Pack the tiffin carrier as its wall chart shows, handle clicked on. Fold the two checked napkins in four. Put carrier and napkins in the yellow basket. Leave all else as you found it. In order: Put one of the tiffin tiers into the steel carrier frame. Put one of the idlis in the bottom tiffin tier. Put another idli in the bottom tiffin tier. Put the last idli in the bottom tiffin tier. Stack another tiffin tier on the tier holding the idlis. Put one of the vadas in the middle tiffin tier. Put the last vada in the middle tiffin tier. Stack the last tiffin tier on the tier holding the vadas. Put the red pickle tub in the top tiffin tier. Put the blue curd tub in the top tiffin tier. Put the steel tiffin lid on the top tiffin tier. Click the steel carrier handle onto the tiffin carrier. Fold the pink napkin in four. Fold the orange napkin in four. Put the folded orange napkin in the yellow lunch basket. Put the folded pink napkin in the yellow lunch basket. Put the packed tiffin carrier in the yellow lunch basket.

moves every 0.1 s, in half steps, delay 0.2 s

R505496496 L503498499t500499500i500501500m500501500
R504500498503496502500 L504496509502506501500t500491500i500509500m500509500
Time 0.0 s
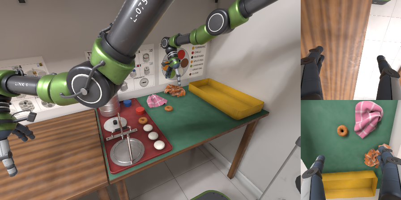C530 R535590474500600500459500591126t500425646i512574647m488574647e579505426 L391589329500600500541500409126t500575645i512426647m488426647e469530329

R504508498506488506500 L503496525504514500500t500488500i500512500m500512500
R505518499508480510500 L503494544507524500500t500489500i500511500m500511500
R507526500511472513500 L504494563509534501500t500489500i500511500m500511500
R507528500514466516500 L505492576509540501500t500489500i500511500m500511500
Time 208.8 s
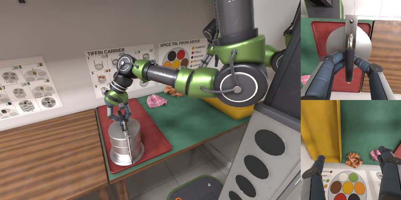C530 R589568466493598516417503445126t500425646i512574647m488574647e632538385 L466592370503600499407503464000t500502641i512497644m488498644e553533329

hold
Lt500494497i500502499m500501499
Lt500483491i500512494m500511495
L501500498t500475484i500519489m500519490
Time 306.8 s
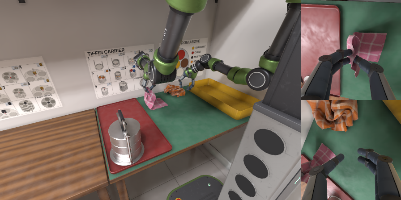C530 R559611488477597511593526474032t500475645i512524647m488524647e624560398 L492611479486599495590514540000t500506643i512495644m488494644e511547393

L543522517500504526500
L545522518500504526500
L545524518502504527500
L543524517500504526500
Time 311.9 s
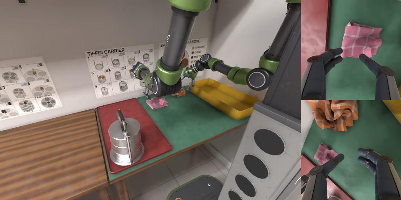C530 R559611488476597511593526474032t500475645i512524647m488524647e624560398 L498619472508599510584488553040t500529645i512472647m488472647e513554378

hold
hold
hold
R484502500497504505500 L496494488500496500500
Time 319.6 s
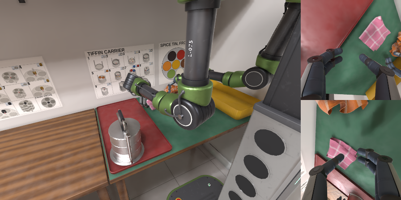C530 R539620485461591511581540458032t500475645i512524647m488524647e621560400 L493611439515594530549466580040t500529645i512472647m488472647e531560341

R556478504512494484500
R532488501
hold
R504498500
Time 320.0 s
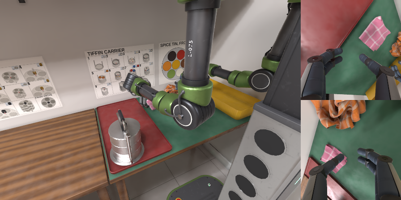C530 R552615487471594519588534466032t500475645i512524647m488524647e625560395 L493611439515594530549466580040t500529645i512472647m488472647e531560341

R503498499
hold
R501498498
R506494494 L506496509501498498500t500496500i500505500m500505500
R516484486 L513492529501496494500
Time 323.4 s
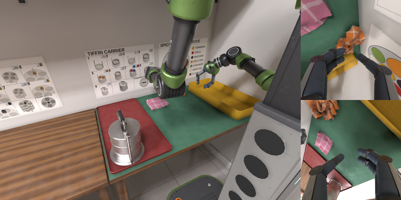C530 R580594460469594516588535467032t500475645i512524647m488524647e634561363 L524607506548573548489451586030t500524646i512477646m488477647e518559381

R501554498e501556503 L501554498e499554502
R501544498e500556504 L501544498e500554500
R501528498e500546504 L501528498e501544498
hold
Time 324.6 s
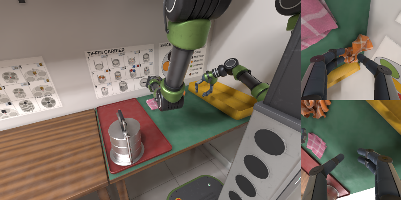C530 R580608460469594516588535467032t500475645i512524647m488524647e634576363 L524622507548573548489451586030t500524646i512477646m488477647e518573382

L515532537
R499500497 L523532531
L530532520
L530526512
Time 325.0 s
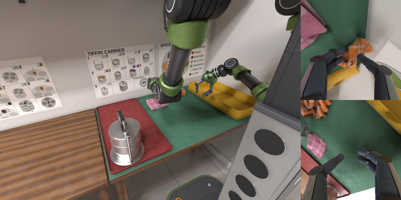C530 R580608461469594516588535467032t500475645i512524647m488524647e634576363 L526627514548573548489451586030t500524646i512477646m488477647e517570390

L523520505
L515510502
hold
hold
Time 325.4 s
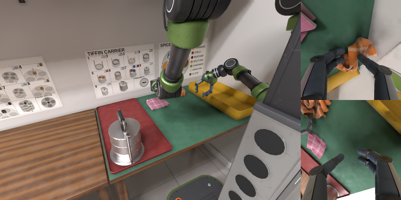C530 R580609460469594516588535467032t500475645i512524647m488524647e634576363 L530632516548574548489451586030t500524646i512477646m488477647e518567395

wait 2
L504498500t500495500i500504500m500505500
L508498502
L509496505t500494500i500504500m500505500
L507496507t500494500i500505500m500505500
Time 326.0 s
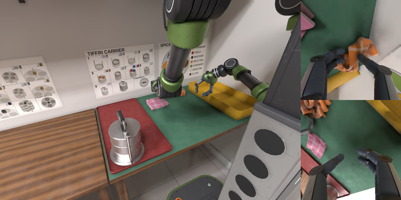C530 R580609460469594516588535467032t500475645i512524647m488524647e634576363 L531632516548574548489451586029t500523646i512478646m488478647e519567395

L505494510t500495500m500505500
L503496511t500494500i500505500m500505500
L500496512t500494500i500505500m500506500
L498498511t500494500i500505500m500506500
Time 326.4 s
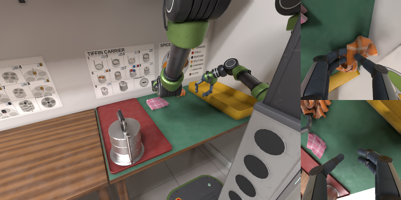C530 R580609460469594516588535467032t500475645i512524647m488524647e634576363 L532632518548574548489451586015t500516646i512483646m488484647e519566397

Lt500494500i500505500m500506500
Lt500494500i500505500m500506500
Lt500494500i500505500m500506500
L501498498t500494500i500505500m500506500
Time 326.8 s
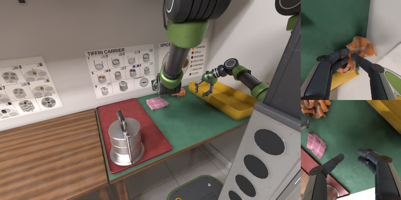C530 R580609461469594516588535467032t500475645i512524647m488524647e634576363 L532632520548573548489451586003t500509646i512489647m488491647e519564400

Li500505500m500507499
Lt500497499i500506500
Li500507499m500505498
Lt500492497i500505498m500508497
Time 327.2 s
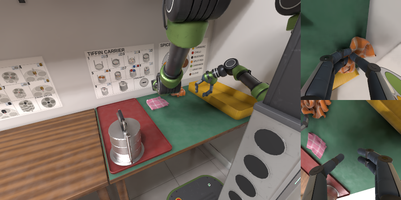C530 R580609460469594516588535467032t500475645i512524647m488524647e634576363 L532632520548574548489451586000t500506647i512493647m488493649e519563400

Lt500483492i500510495m500513494
Lt500476486i500515491m500519490
Lt500474485i500518490m500521489
Lt500475485
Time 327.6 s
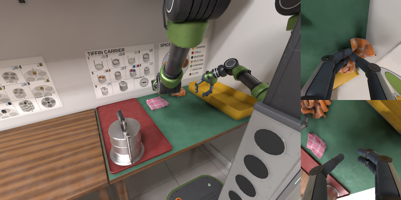C530 R580609460469594516588535467032t500475645i512524647m488524647e634576363 L532632520548574548489451586000t500505647i512494648m488494648e519563400

Lt500476486i500517491
hold
R501496498 L499494497
R501486498e501488503 L499484497e498486503
R501472498e501474503 L499470497e498470503
R499454497e501458503 L499454497e498454503
R499440497e500450504 L499440497e498450499
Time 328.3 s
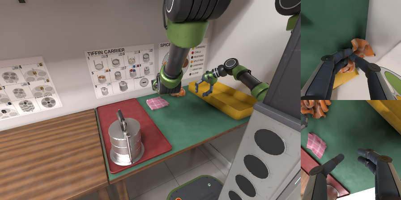C530 R580608460469594515588535467032t500475645i512524647m488524647e634576363 L532631520548573548489451586000t500504646i512495647m488495648e519563400

R499434497e500448504 L501434498e500448496
R501438498e500448504 L502436497e499448497
R501440498e500448504 L502438497e501446498
R501442498e500446504 L500440496e500444500
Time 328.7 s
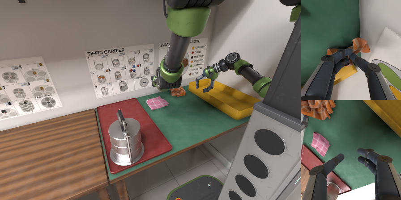C530 R580599460469594516588535467032t500475645i512524647m488524647e634568364 L532623520548574548489451586000t500504646i512495647m488495648e519556399

R499444497e501444503 L499442497e498442503
R499444497e501444503 L499440497e498442503
R499444497e501444503 L499440497e498442503
R501444498e501444503 L501442498e498442503
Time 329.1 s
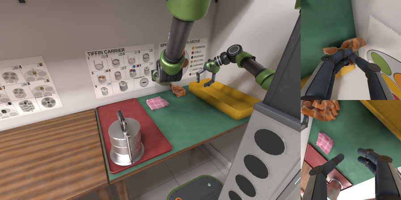C530 R580590461469594516588535467032t500475645i512524647m488524647e634559364 L532613520548574548489451586000t500504646i512495647m488495648e519547399

R501444498e501446503 L501444498e500442504
R501444498e501446503 L501444498e500442504
R499450497e499446502 L499450497e498440508
R499462497e500450500 L499462497e497442512
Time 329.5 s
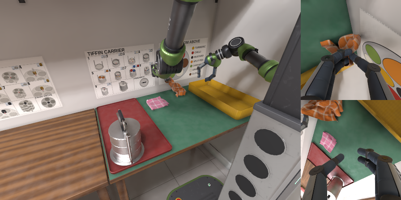C530 R580580461469594516588534467032t500475645i512524647m488524647e634550364 L532604520548574548489451586000t500504646i512495647m488495648e519538399

L499478497
hold
hold
hold
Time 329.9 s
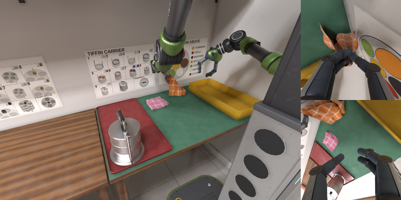C530 R580574461469594516588534467032t500475645i512524647m488524647e634541363 L532597520548574548489451586000t500504646i512495647m488495648e519529400

hold
hold
hold
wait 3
L501496494
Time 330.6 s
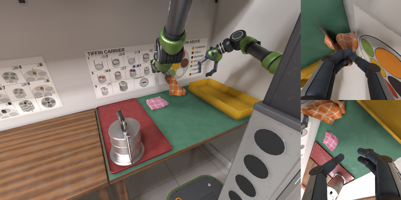C530 R580574460469594516588535467032t500475645i512524647m488524647e634541363 L532597520548574548489451586000t500504646i512495647m488495648e519529400

R502506497498500499500 L508494484501502503500
R505514496498500496500 L517492468500502507500
R509526494495502492500 L529488449499504513500
R511534493495502490500 L536484438500504516500
R514538492495502490500 L539482428498504518500
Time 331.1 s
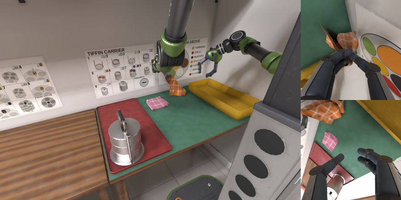C530 R580575460470594515588533467032t500475645i512524647m488524647e634541363 L534597518546575548491451586000t500504646i512495647m488495648e519531397

R514540492495500490500 L540482426498504518500
R512540491495500490500 L539482425498506518500
R513540489495500490500 L539484425498506518500
R513542487495500490500 L537486424498506518500
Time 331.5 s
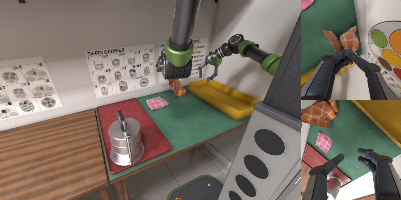C530 R583582459476596512590527465032t500475645i512524647m488524647e635541364 L540594506540580546498451587000t500504646i512495647m488495648e523538383

R517544484495500490500 L535488420500506516500
R518546478496500491500 L531490418499506513500
R520546475497500493500 L528494419499506509500
R521546473497500493500 L527496418499508506500
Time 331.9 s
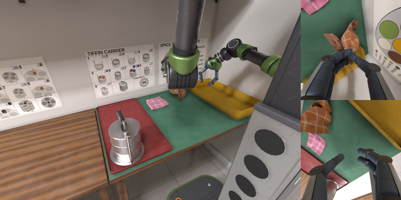C530 R585589457481598508591521465032t500475645i512524647m488524647e635541363 L546592494533583544506452587000t500504646i512495647m488495648e526543370

R519546472496500495500 L522498418499508506500
R519542472497500493500 L518498417499508506500
R517538473496500495500 L513498417499508506500
R515530479498500496500 L507498415499506506500
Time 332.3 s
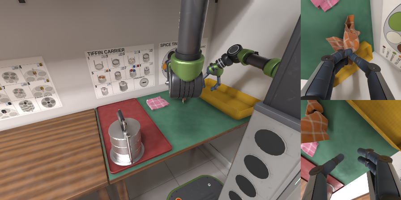C530 R589597453485599506592517464032t500475645i512524647m488524647e635540360 L550592480531585542511453587000t500504646i512495647m488495648e527545357

R511524481 L499500413500506507500
R508516486 L491500415500504507500
R505510491 L484500415500504507500
L480498418500504507500
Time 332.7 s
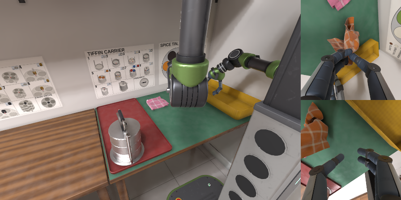C530 R591602450487599505592514464032t500475645i512524647m488524647e636539358 L551592467529587541516453587000t500504646i512495647m488495648e526546344

L478498421500504507500
L481498435500504507500
L485500451
L493500470
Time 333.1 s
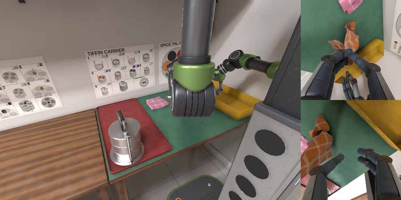C530 R591603449487599505592514464032t500475645i512524647m488524647e635539357 L548592453526588541520454586000t500504646i512495647m488495648e525544331

hold
hold
hold
hold
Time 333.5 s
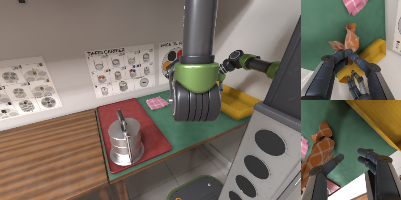C530 R591603449487599505592514464032t500475645i512524647m488524647e635539357 L546592448525588540522454586000t500504646i512495647m488495648e525543325

hold
L500500500
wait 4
R496502495498502503500 L497506498
R492502490496504507500 L493514493
R488506485493506512500 L486524489500498500500
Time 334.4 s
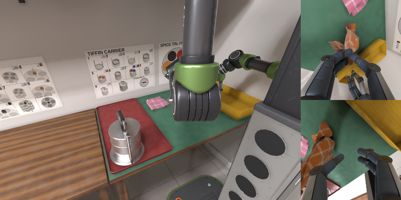C530 R591603449487599505592514464032t500475645i512524647m488524647e635539357 L546592448525588540522454586000t500504646i512495647m488495648e525543325

R483508482490508517500 L483528482500496500500
R481510481490508520500 L478528475
R480510483489508522500 L475524468500494500500
R481512481490506520500 L473520464
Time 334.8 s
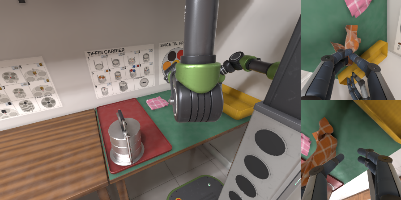C530 R589604447480598501590519460032t500475645i512524647m488524647e635539357 L544596447525588541521454587000t500504646i512495647m488495648e526543324

R480512483490506520500 L470516461500494500500
R480512483490506520500 L469514458500494500500
R480512483490506520500 L471512456500494500500
R482512484490506517500 L472512454500494500500
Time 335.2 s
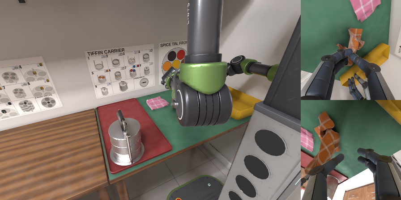C530 R585606444469595496585527455032t500475645i512524647m488524647e634538356 L539599441524588541518454587000t500504646i512495647m488495648e528542319

R482512484490506517500 L473512456500494500500
R483512485491504515500 L474512454
R483512485493504515500 L474510454498494499500
R485512486493504515500 L475510452
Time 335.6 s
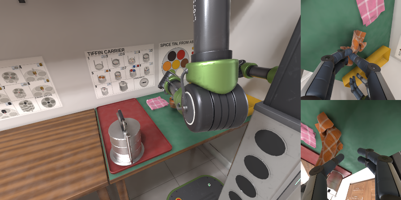C530 R582608441459591492581532451032t500475645i512524647m488524647e633539356 L534601434522588542515454588000t500504646i512495647m488495648e531539313

R483512485492504514500 L475510452498494499500
R483512485492504514500 L475510452500494500500
R485512486492502514500 L477508453500494500500
R487510490494502510500 L481506462
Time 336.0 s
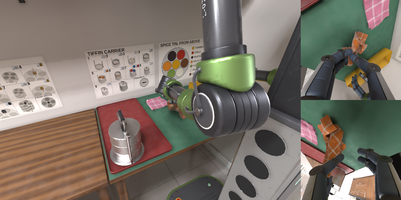C530 R579610439451587489577536447032t500475645i512524647m488524647e633539356 L530603426522588542512455588000t500504646i512495647m488495648e535537308

R491508492495502509500 L487506471498496499500
hold
L496502491
R498500499 L498500496500500500500
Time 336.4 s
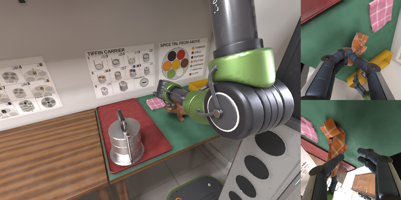C530 R577612437446583487574539445032t500475645i512524647m488524647e633539357 L527604420521588542510455589000t500504646i512495647m488495648e541534304

L498500499
hold
hold
hold
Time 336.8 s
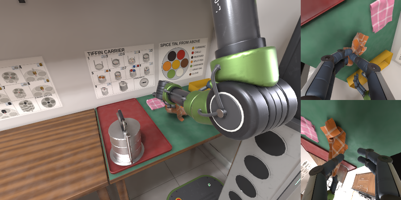C530 R576612437446583487574539445032t500475645i512524647m488524647e633539357 L527604419521588542509455589000t500504646i512495647m488495648e542534304

L499500502 B499500500
L499500506 B497500500
L496500510 B495500500
L494498513 B493500500
L492498516 B492500500
L490498520 B490500500
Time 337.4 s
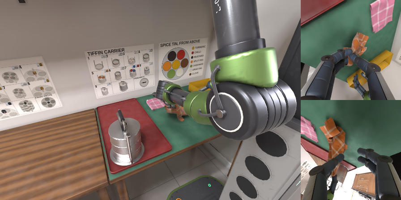C530 R577612436446583486574539445032t500475645i512524647m488524647e633539356 L527604419521588542509455589000t500504646i512495647m488495648e542535304

L489500526 B488500500
L487500529 B487500500
L486498531 B486500500
L485498533 B485500500
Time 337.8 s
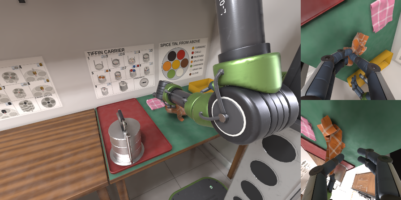C530 R578612432446583487574539445032t500475645i512524647m488524647e635539352 L527604419521588542509455589000t500504646i512495647m488495648e543536303

L484500535 B485500500
L484498537 B484500500
L484500537 B484500500
L483498539 B484500500
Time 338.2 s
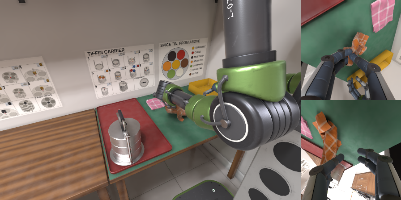C530 R581612426446583487574539445032t500475645i512524647m488524647e638539346 L527604419521588542509455589000t500504646i512495647m488495648e544539302

L484500537 B484500500
L483500536 B484500500
L484500535 B485500500
L486498531 B487500500
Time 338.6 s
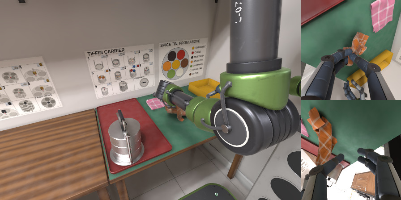C530 R584612420446583487574539445032t500475645i512524647m488524647e641539340 L527604419521588542509455589000t500504646i512495647m488495648e545541302

L486498531 B488500500
L488500528 B489500500
L489500526 B490500500
L493500519 B492500500
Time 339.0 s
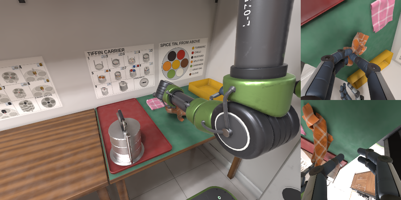C530 R586612415446583487574539445032t500475645i512524647m488524647e643539334 L527604419521588542509455589000t500504646i512495647m488495648e545543302

L493500515 B494500500
L495498511 B496500500
hold
hold
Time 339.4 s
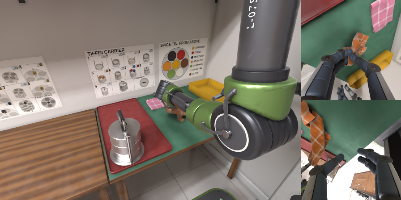C530 R588612411446583487574539445032t500475645i512524647m488524647e644539331 L527604419521588542509455589000t500504646i512495647m488495648e545543302

L499500502
hold
hold
hold
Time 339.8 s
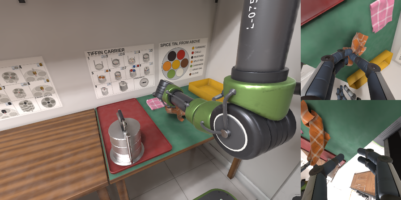C530 R588612411446583487574539445032t500475645i512524647m488524647e645539330 L527604420521588542509455589000t500504646i512495647m488495648e545544302

L503488502499498497500
L506474506500496496500
L509458512500494493500
L512450515499494490500
